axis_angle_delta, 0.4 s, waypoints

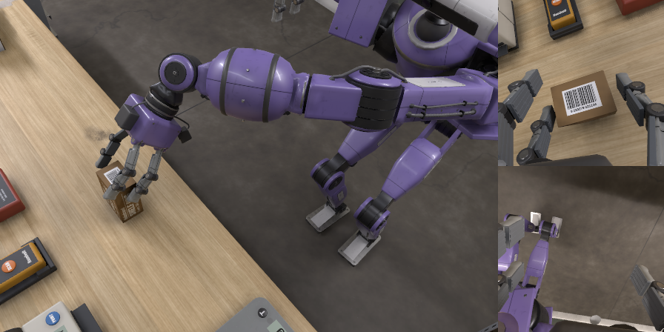R 395 -287 273, 0 0 -100, 0 -100 0, 128. L 864 -182 111, 71 0 -71, -9 -99 -9, 88. Camera 998 307 781, -43 -42 -80, -76 65 8

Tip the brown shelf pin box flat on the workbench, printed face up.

right position: 0.0 0.0 0.0
left position: 0.4 0.3 0.3; rotation: 0.00 -1.00 0.09 1.3; gripper: 6.4
